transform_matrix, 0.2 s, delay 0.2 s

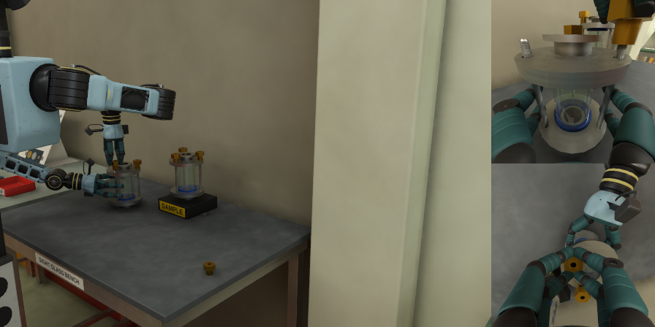R 432 1 182, 0 0 -100, 55 84 0, 0, tips 19 -5 131, 19 7 131, -19 7 131, -19 -5 131. L 469 22 74, 62 -76 -17, -78 -63 0, 84, tips 19 50 132, 19 -51 132, -19 -51 132, -19 50 132. Base. Camera -738 -1191 617, 84 48 -27, 50 -87 0
right matrix: -0.838 0.546 0.001 0.432 0.546 0.838 0.004 0.001 0.001 0.004 -1.000 0.182; gripper: 0.000; thumb: 0.019 -0.005 0.131; index: 0.019 0.007 0.131; middle: -0.019 0.007 0.131; ring: -0.019 -0.005 0.131
left matrix: 0.109 -0.776 0.622 0.469 -0.133 -0.631 -0.764 0.022 0.985 0.000 -0.172 0.074; gripper: 0.084; thumb: 0.019 0.050 0.132; index: 0.019 -0.051 0.132; middle: -0.019 -0.051 0.132; ring: -0.019 0.050 0.132
base: 0.000 0.000 0.000

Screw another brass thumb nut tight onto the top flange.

right matrix: -0.838 0.546 0.002 0.432 0.546 0.838 0.004 0.001 0.000 0.005 -1.000 0.174; thumb: 0.018 0.002 0.127; index: 0.020 -0.005 0.124; middle: -0.018 -0.005 0.125; ring: -0.018 0.008 0.124
left matrix: 0.111 -0.777 0.620 0.469 -0.133 -0.630 -0.765 0.023 0.985 0.003 -0.174 0.074; gripper: 0.069; thumb: 0.019 0.028 0.132; index: 0.019 -0.021 0.131; middle: -0.019 -0.021 0.131; ring: -0.019 0.024 0.131
